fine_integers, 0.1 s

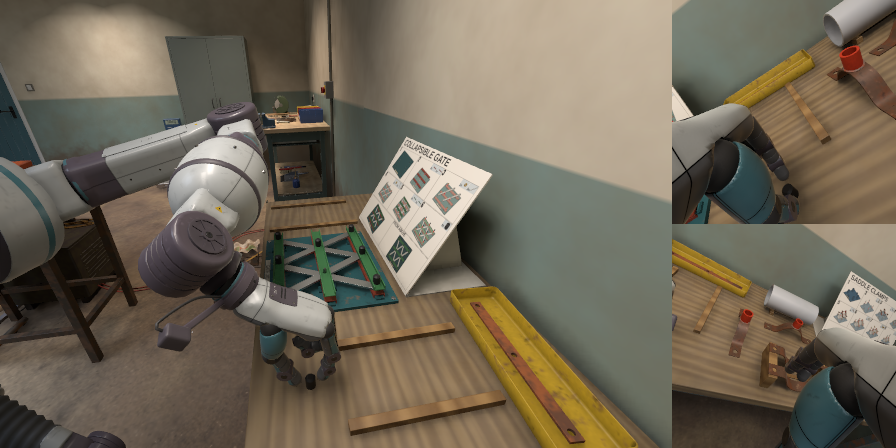R 629 -171 172, 0 0 -100, 100 0 0, 119, tips 21 -14 152, 30 130 154, 6 130 155. L 723 105 24, 7 2 -100, -94 -33 -7, 10, tips 22 -37 153, 23 -79 155, 9 -54 92. Camera 826 -196 424, -16 89 -43, 99 17 -2
62877,-17112,17160,-22211,-22211,-1,11900,2128,-1357,15191,2995,12958,15361,574,13026,15452,72281,10480,2378,-25131,17853,-675,962,2167,-3678,15315,2326,-7926,15491,856,-5434,9249

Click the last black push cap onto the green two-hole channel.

62907,-17114,17142,-22201,-22214,7,11900,2125,-1353,15192,2996,12954,15362,572,13023,15453,72283,10585,1778,-25135,17860,-673,414,2167,-4078,15315,2426,-7426,15491,900,-5383,9202
